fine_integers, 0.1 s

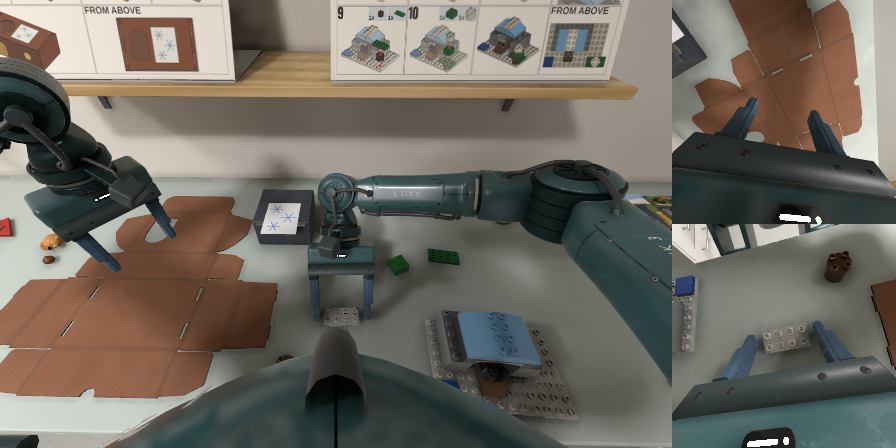R 318 -10 17, -63 -1 -77, -2 100 0, 78. L 359 292 153, 0 1 -100, -78 62 0, 71. Base. Head 0 46. Camera 110 0 454, 70 0 -72, 0 -100 0
31824,-1013,1728,245,-24559,111,7759,35909,29226,15325,-13643,28221,121,7055,0,0,0,-2,7985

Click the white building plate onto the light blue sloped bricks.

31823,-1027,1736,283,-24559,4,3759,35883,29205,15309,-13643,28222,121,7055,2,-6,0,-9,7985
